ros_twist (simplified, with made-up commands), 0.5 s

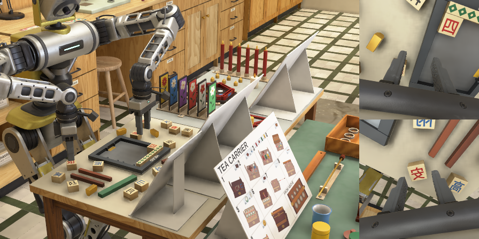R 299 -220 57, -1 0 -100, 76 -65 -1, 43. L 387 52 68, 1 0 -100, 16 -99 0, 43. Base. Camera 1509 -1317 879, -53 75 -40, 82 58 0

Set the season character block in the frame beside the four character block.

right_twist: {linear: {x: 0.000, y: 0.000, z: 0.000}, angular: {x: 0.00, y: 0.00, z: 0.00}}
right_gripper: {position: 0.043}
left_twist: {linear: {x: -0.103, y: 0.045, z: -0.020}, angular: {x: 0.00, y: 0.00, z: 0.08}}
left_gripper: {position: 0.043}
cmd_vel: {linear: {x: 0.000, y: 0.000}, angular: {z: 0.000}}
